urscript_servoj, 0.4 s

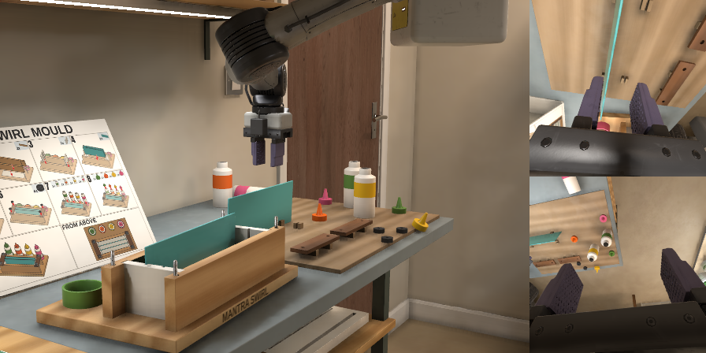R joints 32 131 -38 130 118 -70 40, 249 -500 516, 0 0 -100, -49 -87 0, 94. L joints 65 11 -102 104 62 -81 -21, 359 -42 174, 0 0 -100, -87 49 0, 35. Torso joints 740. Base. Camera 307 1485 388, 4 -99 -16, -100 -4 0
servoj([0.5510, 2.2885, -0.6645, 2.2659, 2.0573, -1.2188, 0.6962]) # right
rq_move(0) # right
servoj([1.1333, 0.1962, -1.7798, 1.8174, 1.0768, -1.4158, -0.3742]) # left
rq_move(161) # left
set_torso([0.740])
set_base([0.000, 0.000, 0.0000])

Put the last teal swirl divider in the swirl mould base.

servoj([0.5518, 2.2882, -0.6657, 2.2662, 2.0572, -1.2180, 0.6959]) # right
servoj([1.1247, 0.1983, -1.7855, 1.8092, 1.0666, -1.4021, -0.3853]) # left
